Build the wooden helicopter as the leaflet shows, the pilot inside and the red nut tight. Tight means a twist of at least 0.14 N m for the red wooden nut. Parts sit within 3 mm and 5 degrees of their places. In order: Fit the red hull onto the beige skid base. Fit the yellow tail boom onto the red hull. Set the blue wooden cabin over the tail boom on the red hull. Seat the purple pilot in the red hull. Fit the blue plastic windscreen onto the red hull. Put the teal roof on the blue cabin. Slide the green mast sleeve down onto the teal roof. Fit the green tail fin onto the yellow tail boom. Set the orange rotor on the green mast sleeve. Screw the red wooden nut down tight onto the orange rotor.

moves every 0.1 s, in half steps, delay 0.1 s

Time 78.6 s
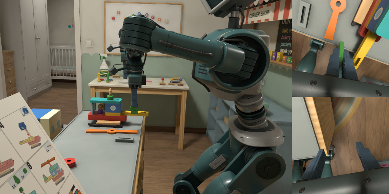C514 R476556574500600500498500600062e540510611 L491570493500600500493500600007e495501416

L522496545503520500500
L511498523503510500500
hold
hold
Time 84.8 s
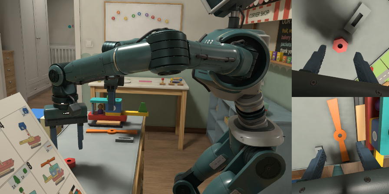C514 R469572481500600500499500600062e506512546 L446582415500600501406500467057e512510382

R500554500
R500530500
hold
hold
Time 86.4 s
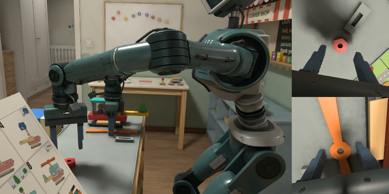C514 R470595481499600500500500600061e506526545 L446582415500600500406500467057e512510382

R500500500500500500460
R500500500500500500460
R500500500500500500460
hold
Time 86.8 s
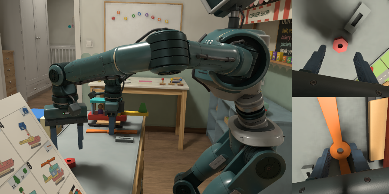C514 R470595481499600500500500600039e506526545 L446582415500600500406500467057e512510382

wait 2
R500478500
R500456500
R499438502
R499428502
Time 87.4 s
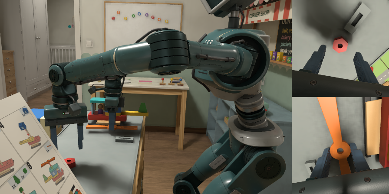C514 R470589481499600500500500600039e506523546 L446582415500600500406500467057e512510382

R500424503501502498500
R501424506
R500424510
R500426520
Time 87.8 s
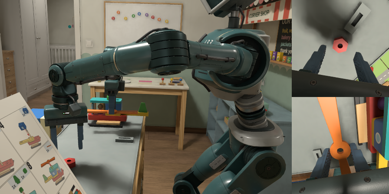C514 R470573482500600500501500600039e505515547 L446582415500600500406500467057e512510382

R501430533500502500500
R499434546
R498444560500504497500
R498452570
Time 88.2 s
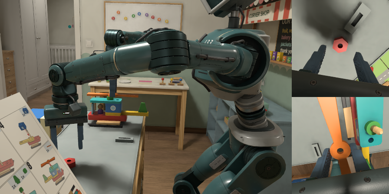C514 R470558490499600500502500600039e506507554 L446582415500600501406500467057e512510382

R500468562
R500482544501502498500
R501494523
R500498507
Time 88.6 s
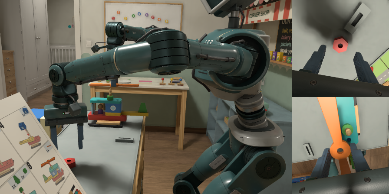C514 R470552502501600500504500600039e509504564 L446582415500600501406500467057e512510382

hold
hold
R485502514500502503500
R473504527
R475510528499502502500
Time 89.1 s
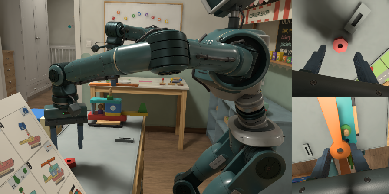C514 R469552503500600500504500600039e509504565 L446582415500600501406500467057e512510382

R486518517
R493520507
R496522502
R499522502
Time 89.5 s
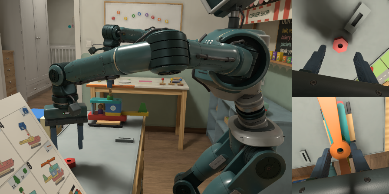C514 R465555507499600500505500600039e509505567 L446582415500600500406500467057e512510382

R500524500
R500526500
R500528500
R500526500
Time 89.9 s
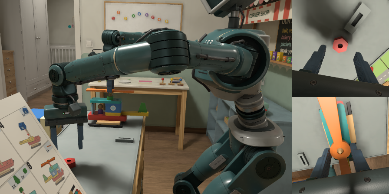C514 R465560507499600500505500600039e509508568 L446582415500600500406500467057e512510382

R501520498
R500510500
hold
hold
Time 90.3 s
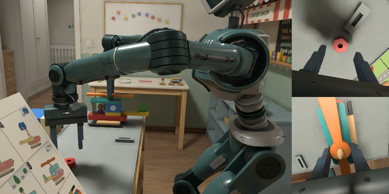C514 R465564507499600500505500600039e509510568 L446582415500600500406500467057e512510382

R500504500500500500512
hold
hold
hold
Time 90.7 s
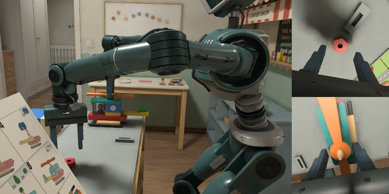C514 R465565507499600500505500600051e509510568 L446582415500600500406500467057e512510382

R500488500 L500510500
R500468500 L499528502
R500448503500502500500 L500542503
R504436508500506500500 L502544501
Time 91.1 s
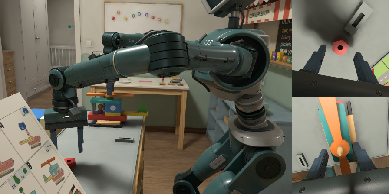C514 R465560507499600500505500600051e509509568 L446586415500600500406500467057e511511382

R512436521500518500460 L501540498
R524444539500532500460 L498532499
R534464559500546500460 L500520500500500500460
R544488576498560499460 L500508500500500500460
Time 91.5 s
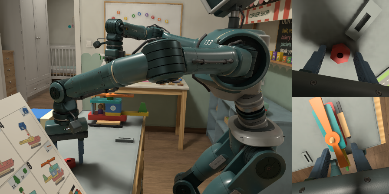C514 R468548513499600500523500597038e511502572 L446594415500600501406501467057e510515383

R548506587498568499467 L500502500500500500460
R548516587498568499500 L500500500499500502460
R550518585498570499500e556500580 L500500500499500502461
R550518585498568499500
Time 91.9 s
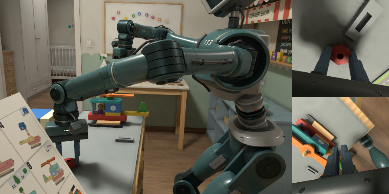C514 R477549529499600500561501579006e520502590 L446595415500600500406500467034e510515383

R550518585500568500500
R548518587501568498500
R548516584500566497500
R546516580498564499500
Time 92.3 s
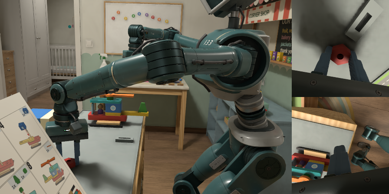C514 R489553550499600500595501533000e535503606 L446595415500600500406500467034e510515383

R540514568500556500500
R528510550501540498500
R516506529501522498500 L500500500
R506504512500510500500
